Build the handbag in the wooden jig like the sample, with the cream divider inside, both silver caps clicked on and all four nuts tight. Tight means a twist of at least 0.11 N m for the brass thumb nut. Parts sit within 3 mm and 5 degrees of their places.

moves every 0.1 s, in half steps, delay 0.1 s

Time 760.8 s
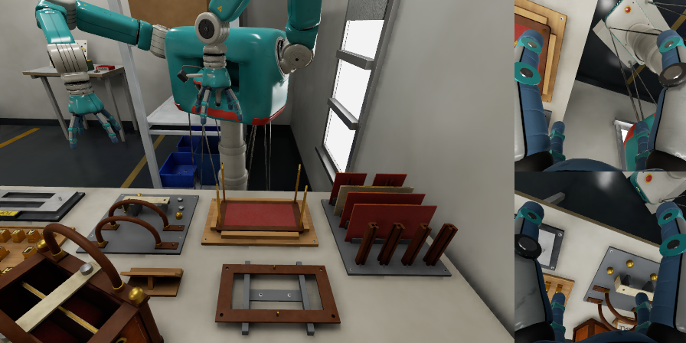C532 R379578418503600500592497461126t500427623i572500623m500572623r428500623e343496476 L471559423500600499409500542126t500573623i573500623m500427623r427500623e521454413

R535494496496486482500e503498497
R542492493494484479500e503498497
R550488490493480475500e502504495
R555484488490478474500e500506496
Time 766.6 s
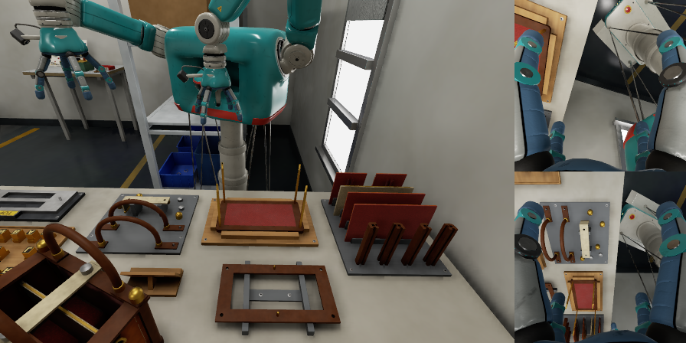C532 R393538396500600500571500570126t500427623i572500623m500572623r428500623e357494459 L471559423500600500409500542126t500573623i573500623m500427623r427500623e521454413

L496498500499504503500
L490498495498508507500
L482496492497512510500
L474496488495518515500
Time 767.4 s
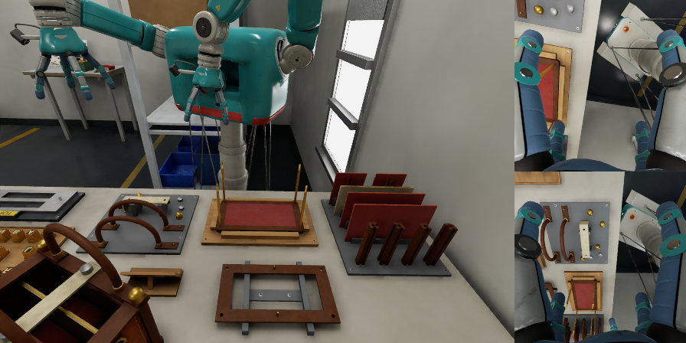C532 R393538396500600500571500570126t500427623i572500623m500572623r428500623e357494459 L462558419484599496421489560126t500573623i573500623m500427623r427500623e522456411

L445482484488544530500
L441478486483548534500e514516480
L440472488480552537500e514518480
L439466491478556538500e514516480
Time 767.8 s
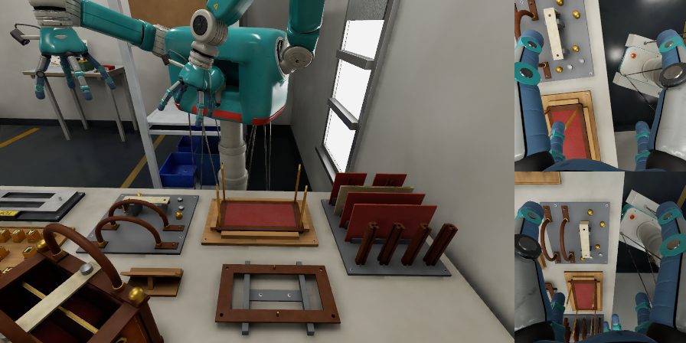C532 R393539396500600500571500570126t500427623i572500623m500572623r428500623e357494459 L449554415460592496449482584126t500573623i573500623m500427623r427500623e525459407

L441460496474560540500
L447458501470562541500
L453454505469564542500
L461452510465568543500
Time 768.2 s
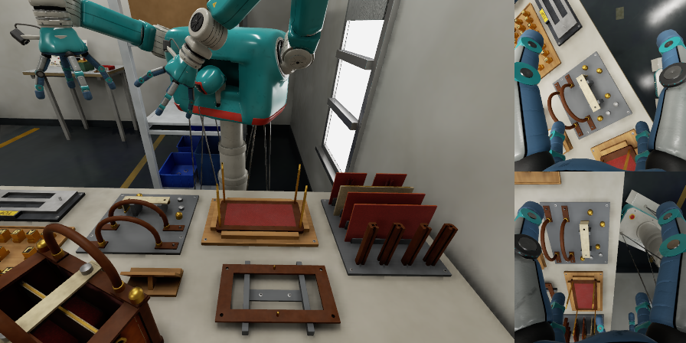C532 R393538396500600500571500570126t500427623i572500623m500572623r428500623e357494459 L435546414435576504496492600126t500573623i573500623m500427623r427500623e527462403

L472454517460570543500
L485458518459570543500
L498462522454572543500e522530475
L510468522452572543500e526534473
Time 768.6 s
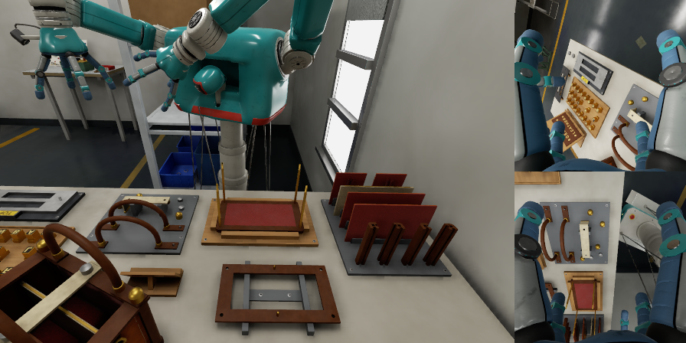C532 R393538396500600500571500570126t500427623i572500623m500572623r428500623e357494459 L428536418420555524545527585126t500573623i573500623m500427623r427500623e531466399

R503498501 L521470516450570544500e530532476
L532470505447566547500e537534478
L542470493445564548500e547538478
L553472476441560548500e556540483
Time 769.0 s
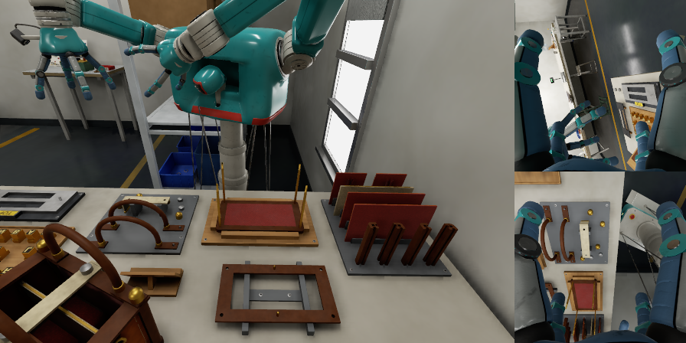C532 R393539396500600500571500570126t500427623i572500623m500572623r428500623e358494459 L432529421423542548561571536126t500573623i573500623m500427623r427500623e538473394

L563480457438552547500e564540489
L572490441436548541500e567542492
L583504431433544533500e568540498
L588518422433538525500e568538505
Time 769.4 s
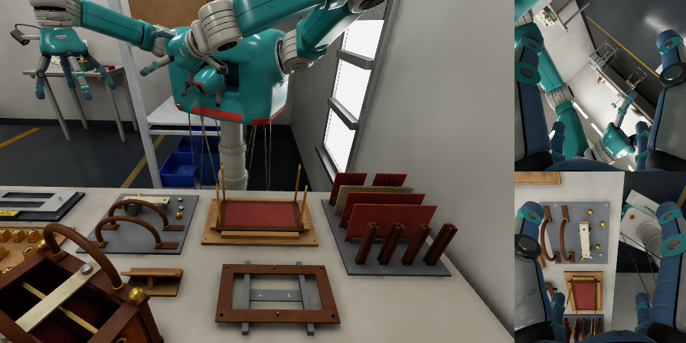C532 R393538396500600500571500570126t500427623i572500623m500572623r428500623e358494459 L446525412432543559534590475126t500573623i573500623m500427623r427500623e552483391

L596526415434534516500e566536512
L603532410434530507500e561532516
L609536408438528500500e558528519
L616538410443524491500e553522523
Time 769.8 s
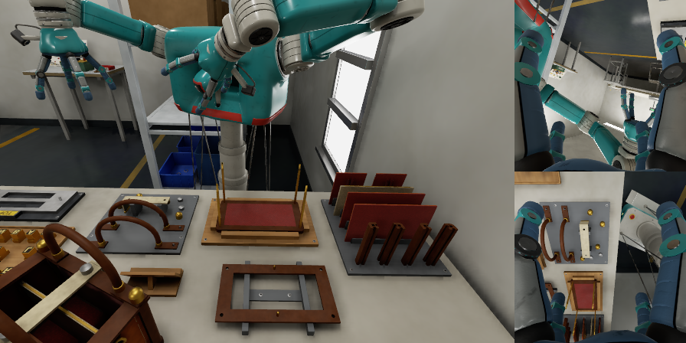C532 R393539396500600500571500570126t500427623i572500623m500572623r428500623e358495459 L467532392439562550510568427126t500573623i573500623m500427623r427500623e567491393

L623536411447520484500e550520526
L627530416453516477500e547518527
L630524424458514473500e542516527
L629518433464512471500e538512526
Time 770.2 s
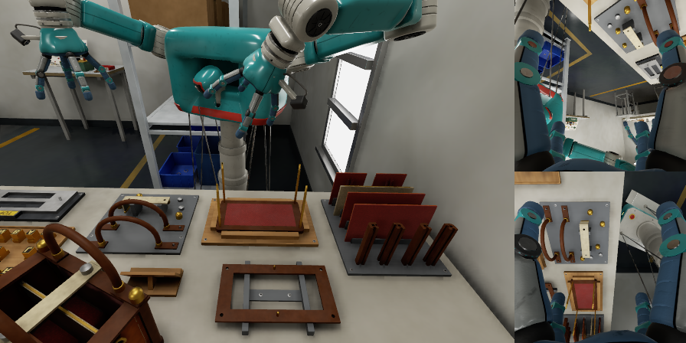C532 R393539396500600500571500570126t500427623i572500623m500572623r428500623e358495459 L494540372454584529501533406126t500573623i573500623m500427623r427500623e578495399

L624512443472508470500e533510526
L619506453476504470500e529506526
L611502465481504471500e527504526
L601498473486502473500e521504522
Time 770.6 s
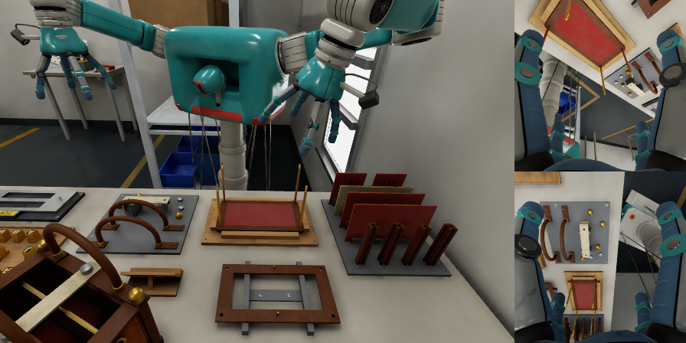C532 R393539396500600500571500570126t500427623i572500623m500572623r428500623e358494459 L523544358475596510500510401126t500573623i573500623m500427623r427500623e586497405

L587496480489502476500
L574492487492500479500
L559492493494500483500
L545494496496500489500
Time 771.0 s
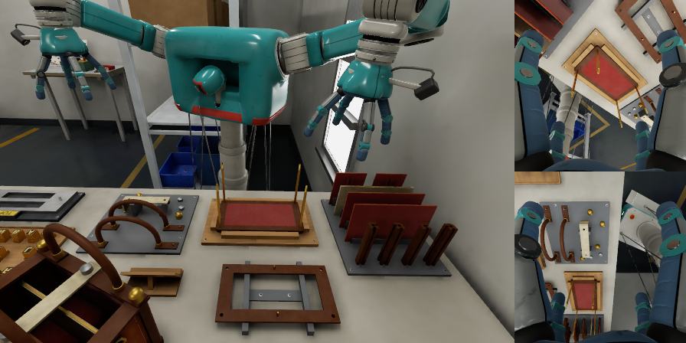C532 R393539396500600500571500570126t500427623i572500623m500572623r428500623e358495459 L543544352493600502500502400126t500573623i573500623m500427623r427500623e590498409

L527494498497500493500
L513496500
L503496501
hold
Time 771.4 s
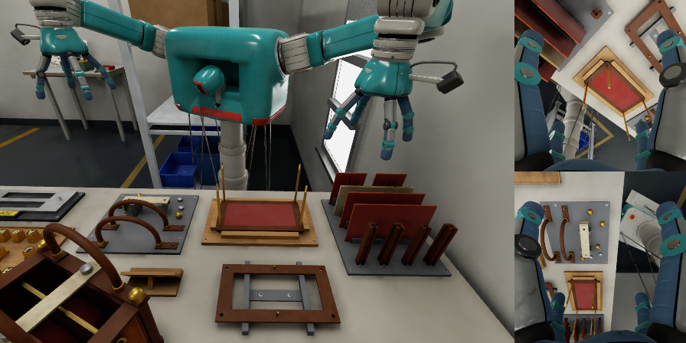C532 R393539396500600500571500570126t500427623i572500623m500572623r428500623e358495459 L550543351499600499500499400126t500573623i573500623m500427623r427500623e592498411

hold
hold
hold
L499496503
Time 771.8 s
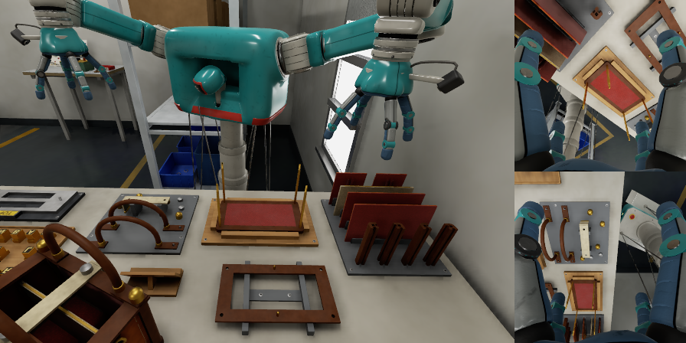C532 R393539396500600500571500570126t500427623i572500623m500572623r428500623e358495459 L550543351499600499500499400126t500573623i573500623m500427623r427500623e592498411

hold
hold
L501496502
hold
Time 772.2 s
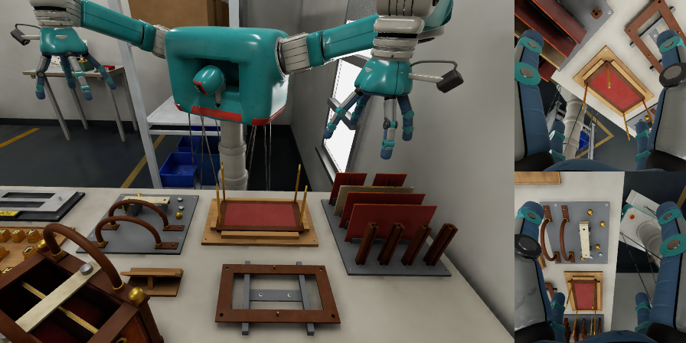C532 R393539396500600500571500570126t500427623i572500623m500572623r428500623e358495459 L550543351499600499500499400126t500573623i573500623m500427623r427500623e592498411

L501498502t500496500i496500500m500504500r504500500
L504506500t500488500i488500500m500512500r512500500
L506512500t500488500i488500500m500512500r512500500
L507518497t500490500i489500500m500511500r511500500
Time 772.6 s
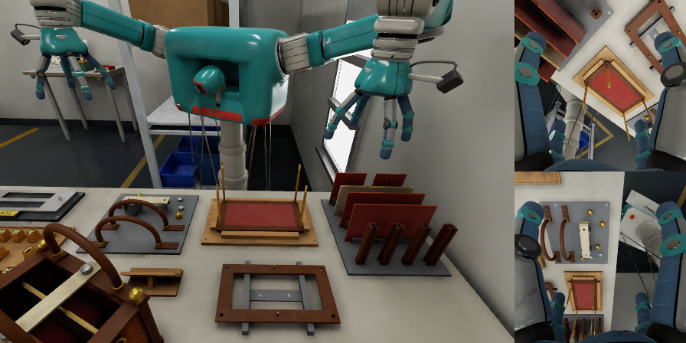C532 R393539396500600500571500570126t500427623i572500623m500572623r428500623e358495459 L550544351499600499500499400117t500565624i565500624m500435624r435500624e592498411

L507520497t500493500i489500500m500511500r511500500
L507520497t500495500i489500500m500511500r511500500
L507520497t500495500i489500500m500511500r511500500
L507520497t500495500i489500500m500511500r511500500
